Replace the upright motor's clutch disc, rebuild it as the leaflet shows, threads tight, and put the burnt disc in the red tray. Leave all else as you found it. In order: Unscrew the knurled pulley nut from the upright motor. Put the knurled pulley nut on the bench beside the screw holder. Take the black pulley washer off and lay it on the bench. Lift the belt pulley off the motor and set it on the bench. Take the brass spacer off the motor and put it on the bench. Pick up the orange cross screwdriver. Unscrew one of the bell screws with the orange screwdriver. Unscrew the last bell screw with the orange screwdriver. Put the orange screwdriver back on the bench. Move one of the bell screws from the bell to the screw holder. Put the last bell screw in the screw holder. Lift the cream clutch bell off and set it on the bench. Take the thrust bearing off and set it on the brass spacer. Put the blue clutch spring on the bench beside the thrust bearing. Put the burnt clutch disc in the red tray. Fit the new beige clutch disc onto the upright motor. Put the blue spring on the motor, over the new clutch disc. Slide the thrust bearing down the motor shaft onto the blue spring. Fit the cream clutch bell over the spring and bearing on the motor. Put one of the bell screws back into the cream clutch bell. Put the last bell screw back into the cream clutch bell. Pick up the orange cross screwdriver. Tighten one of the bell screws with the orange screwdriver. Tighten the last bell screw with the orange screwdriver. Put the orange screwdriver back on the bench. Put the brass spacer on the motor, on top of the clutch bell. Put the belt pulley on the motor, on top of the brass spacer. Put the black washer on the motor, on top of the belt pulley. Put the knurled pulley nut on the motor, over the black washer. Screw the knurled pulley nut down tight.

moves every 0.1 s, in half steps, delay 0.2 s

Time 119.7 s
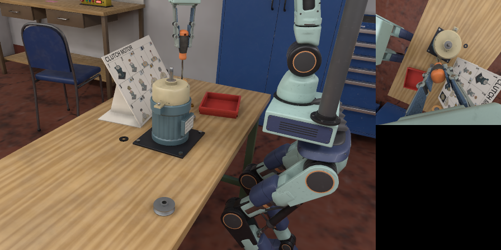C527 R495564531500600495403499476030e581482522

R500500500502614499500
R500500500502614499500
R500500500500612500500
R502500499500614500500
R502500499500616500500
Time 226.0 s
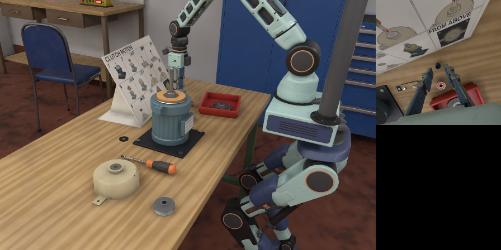C527 R491636596500600500541500591036e536510546

hold
R499512498
R499524498
R499536498
R498536501
R500526500
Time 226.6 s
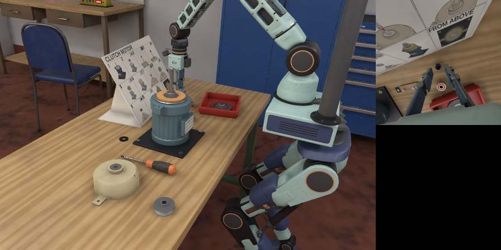C527 R491638596500600500541500591036e535511547

R500514500
hold
hold
R500500500500500500464
hold
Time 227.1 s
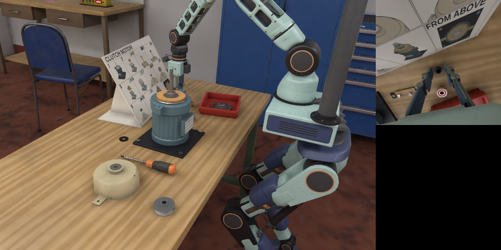C527 R491644596500600500541500591036e533514548

hold
hold
hold
hold
hold
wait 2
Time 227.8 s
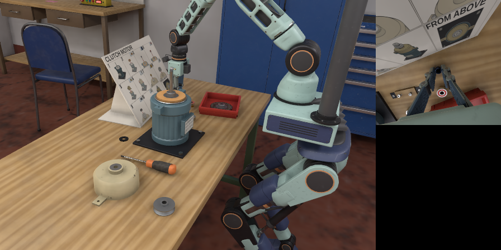C527 R491644596500600500541500591019e533514548

hold
R500484500
R499464498
R498434487
R499414474
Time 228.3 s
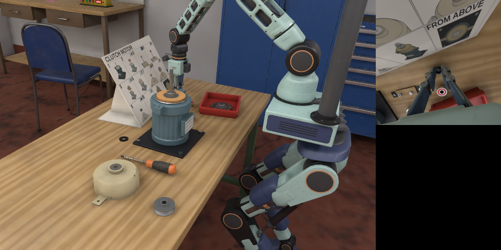C527 R491642596500600500541500591019e534513548

R498408454500500500500
R497414437
R494424423
R494434414
R493436412
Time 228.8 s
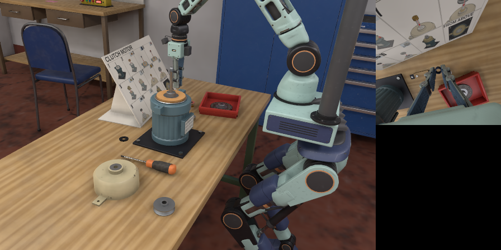C527 R491620584499600501541500591019e543501538

R494436414
R493436412
R494436410
R495436411
R493436412
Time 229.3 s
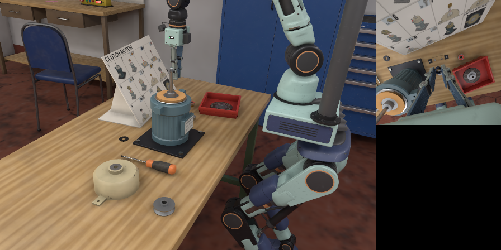C527 R489602560500600501541499591019e556490525

R493436412
R495438411
R495436411
R493434412
R493436412
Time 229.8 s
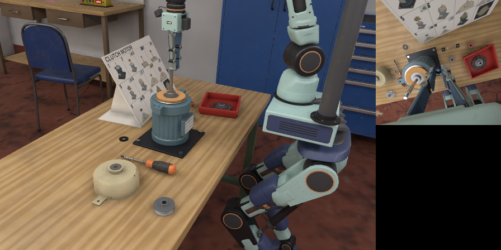C527 R488584536500600501541500591019e568485518

R493442417
R495458429
R497476444
R498504468
R498522486
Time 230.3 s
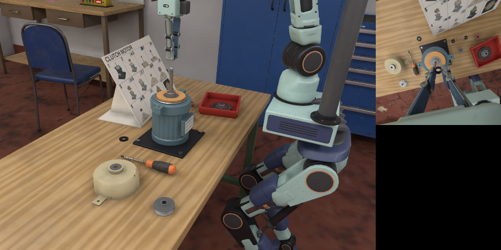C527 R487570514500600501541500591019e573484515

R498520496
hold
hold
R501508502
R501514502
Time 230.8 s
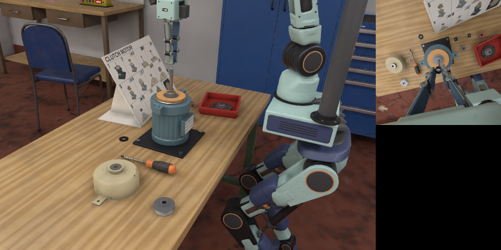C527 R487572511500600500541500591019e572484514

R501516502
R500514500
R500514500
R500512500
hold
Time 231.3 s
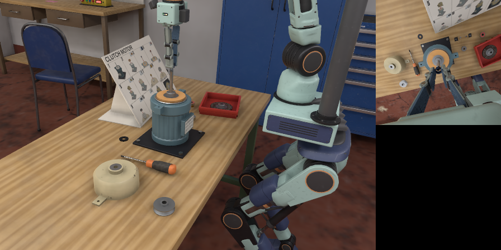C527 R487576511500600500541500591019e572484514

R500502500
hold
hold
R500514500
R500532500
R500552500e486506489
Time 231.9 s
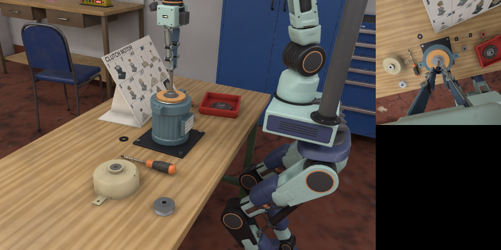C527 R487577511500600500541500591019e571484514

R500572500
R500570500
R500560500
R500544500
R500528500
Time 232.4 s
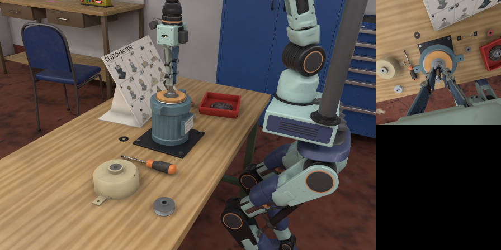C527 R487593511500600500541500591019e567486511

hold
R500504500
hold
hold
R500504500500500500516
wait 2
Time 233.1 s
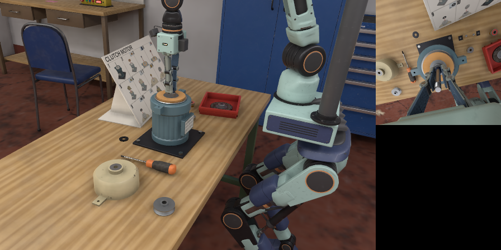C527 R487598511500600500541500591019e564487511

hold
R500492500
R500476500
R500448500
R500416500
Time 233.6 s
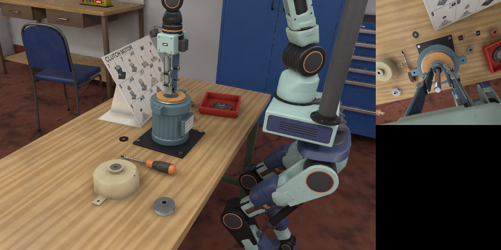C527 R487598511500600500541500591035e565487511

R500398500
R501396502
R505416515500498500500
R509450538500494500500
R515494559499492498512
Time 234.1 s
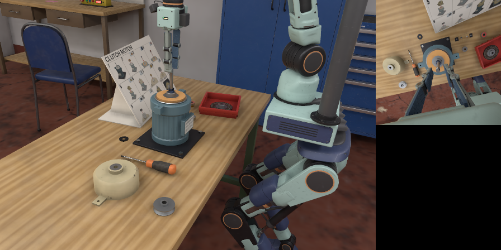C527 R487576512499600500541500591035e572484513

R520532579499488498500
R525554590500486500500
R526558592500486500500
R526560592502486499500
R524558591502486499500
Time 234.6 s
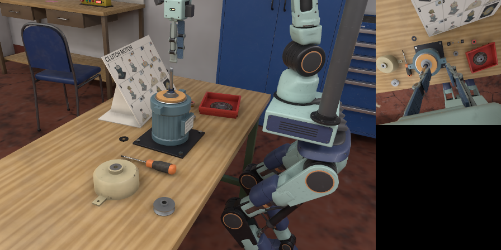C527 R491576529500600499533501594047e575483517

R525560594502486499500
R525560594501488502500
R526558592501488502500
R526558592502486499500
R524560591502486499500e456518523
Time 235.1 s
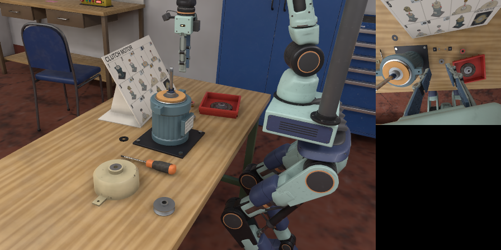C527 R498592554500600499520501598047e570485522

R523564589501486502500
R524572582501488502500
R520582570502490499500
R514592553502492499500
R508598534501494502500
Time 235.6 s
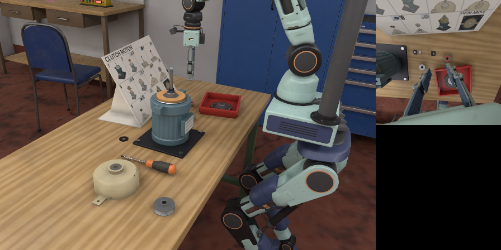C527 R504610578500600499508501600047e558490531

R506586517
R503564507
R500534500
R499512498
hold
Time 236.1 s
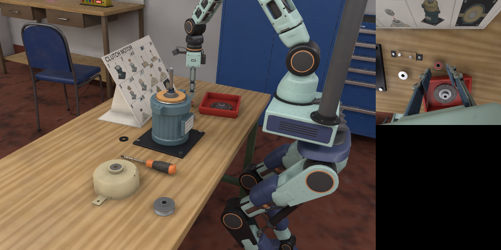C527 R507633587500600499503501600047e546500541

hold
hold
R500500500
R500506500
R500516500
R500526500
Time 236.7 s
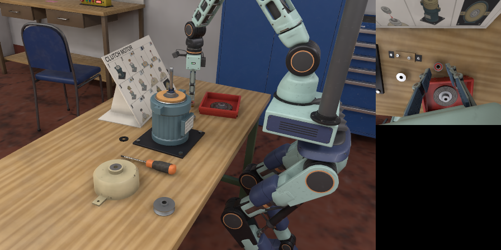C527 R507635587500600500503500600047e546500542

R500532500
R500530500
R500518500
R498508501
R499502498
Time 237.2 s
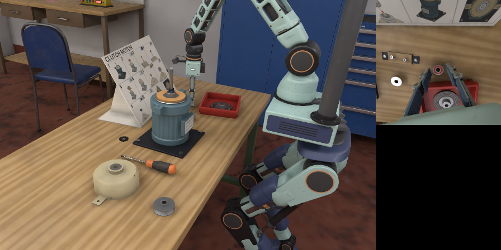C527 R507642587500600500503500600047e542504544

hold
R500500500502500499460
R500500500502500499460
R500500500500500500460
R500500500500500500460
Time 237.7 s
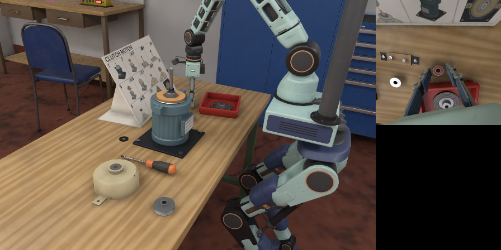C527 R506642587500600500503500600044e542504544

R500500500
hold
hold
hold
R500484500
R500466500
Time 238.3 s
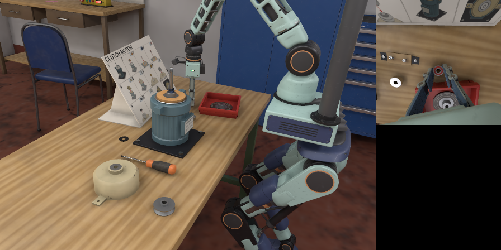C527 R506642587500600500503500600029e542504544

R499438494
R496416487
R491404471e544458452
R487408460e545462450
R484416443e546466452
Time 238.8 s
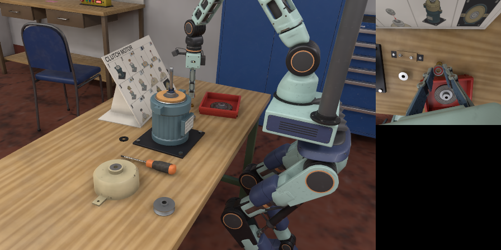C527 R506630585500600500503500600029e548498539

R481424432
R478432422
R478438417
R477442416
R475442416
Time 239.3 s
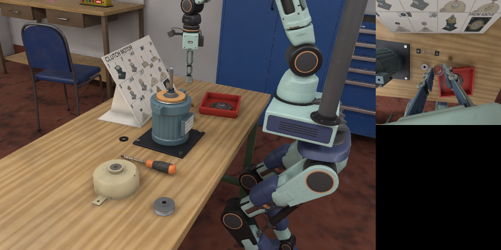C527 R502607569500600501503499600029e561488526

R475440416
R477440416
R477442416
R477442416
R476442418
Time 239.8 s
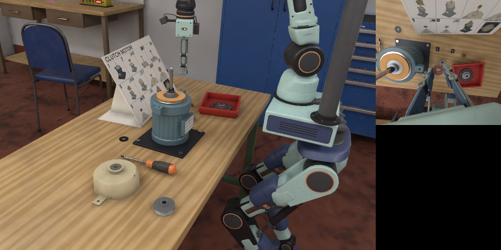C527 R496591546500600501504499600029e571484520

R476442418
R477442416
R479446419
R481462434
R485484450
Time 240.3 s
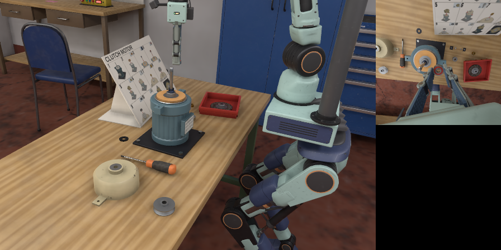C527 R490575523500600501503499600029e575483516

R491508471
R497522488
R501518497
R500506500
hold
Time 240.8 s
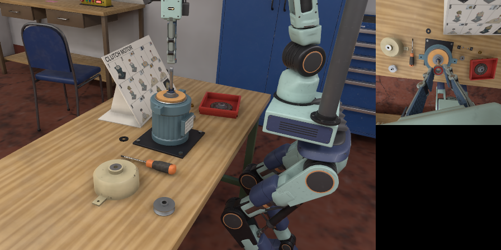C527 R487572511500600500504500600029e572484514

hold
R500508500
R500516500
R500520500
R498518501
R500516500
